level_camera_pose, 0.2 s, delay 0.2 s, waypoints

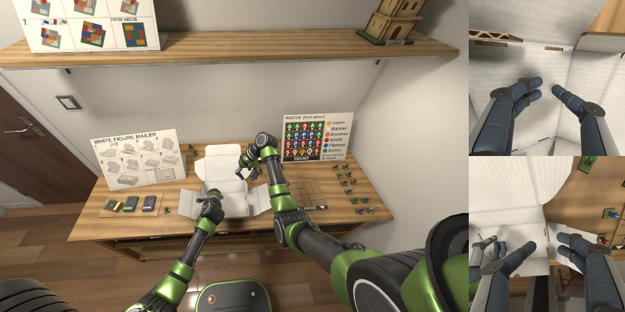R 66 754 496, 1 99 -10, 100 0 7, 32, tips 0 -25 145, 12 24 147, -12 24 147. L -96 871 427, -2 93 37, -6 -37 93, 14, tips 0 16 145, 12 -15 147, -12 -15 147. Base. Head -5 50. Camera 894, 0 76 64, 100 0 0
R517688374501599490600500507032t500500500i500500500m500500500 L476718357498593537494463593014t500500500i500500500m500500500 B500500500 E500500

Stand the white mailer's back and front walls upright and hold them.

R517698374501599490600500507024t500507499i500496499m500496499 L476720356498593536494464593031i500482505m500484504
